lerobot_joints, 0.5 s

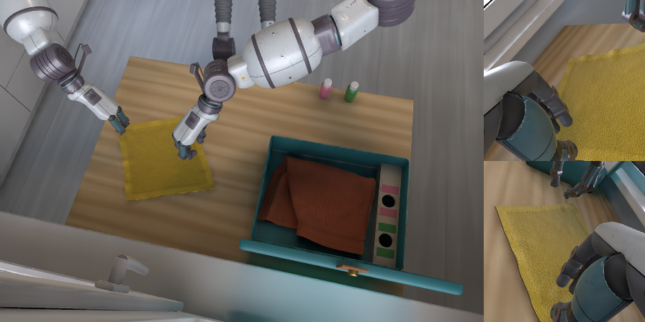R joints 123 77 -114 105 106 -37 -34, 658 -399 833, 1 0 -100, 64 76 1, 24, tips 21 36 154, 30 80 155, 6 80 155. L joints 120 21 -107 96 60 -44 48, 748 -146 851, 0 0 -100, -73 68 0, 22, tips 21 -37 153, 30 -79 155, 6 -79 155. Torso joints 410. Camera 1217 38 1873, -37 -4 -93, 0 100 -4
{"right_j1.pos": 123.1, "right_j2.pos": 77.1, "right_j3.pos": -113.8, "right_j4.pos": 105.3, "right_j5.pos": 106.4, "right_j6.pos": -36.7, "right_j7.pos": -34.2, "right_grip.pos": 20, "right_thumb_x.pos": 21.4, "right_thumb_y.pos": 35.7, "right_thumb_z.pos": 153.5, "right_index_x.pos": 29.9, "right_index_y.pos": 80.0, "right_index_z.pos": 154.6, "right_middle_x.pos": 5.6, "right_middle_y.pos": 80.0, "right_middle_z.pos": 154.7, "left_j1.pos": 119.5, "left_j2.pos": 20.6, "left_j3.pos": -107.0, "left_j4.pos": 96.0, "left_j5.pos": 60.4, "left_j6.pos": -44.3, "left_j7.pos": 47.7, "left_grip.pos": 18, "left_thumb_x.pos": 20.9, "left_thumb_y.pos": -36.7, "left_thumb_z.pos": 153.4, "left_index_x.pos": 29.8, "left_index_y.pos": -79.0, "left_index_z.pos": 154.7, "left_middle_x.pos": 5.7, "left_middle_y.pos": -79.0, "left_middle_z.pos": 154.6, "t1.pos": 410.2}

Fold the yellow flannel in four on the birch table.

{"right_j1.pos": 124.7, "right_j2.pos": 78.6, "right_j3.pos": -115.9, "right_j4.pos": 109.8, "right_j5.pos": 86.4, "right_j6.pos": -32.9, "right_j7.pos": -4.8, "right_grip.pos": 22, "right_thumb_x.pos": 21.6, "right_thumb_y.pos": 34.4, "right_thumb_z.pos": 153.5, "right_index_x.pos": 29.9, "right_index_y.pos": 81.0, "right_index_z.pos": 154.6, "right_middle_x.pos": 5.6, "right_middle_y.pos": 81.0, "right_middle_z.pos": 154.7, "left_j1.pos": 118.2, "left_j2.pos": 18.4, "left_j3.pos": -105.0, "left_j4.pos": 104.6, "left_j5.pos": 47.7, "left_j6.pos": -62.6, "left_j7.pos": 77.5, "left_grip.pos": 20, "left_thumb_x.pos": 21.1, "left_thumb_y.pos": -36.5, "left_thumb_z.pos": 153.4, "left_index_x.pos": 29.8, "left_index_y.pos": -79.9, "left_index_z.pos": 154.7, "left_middle_x.pos": 5.7, "left_middle_y.pos": -80.8, "left_middle_z.pos": 154.6, "t1.pos": 408.0}
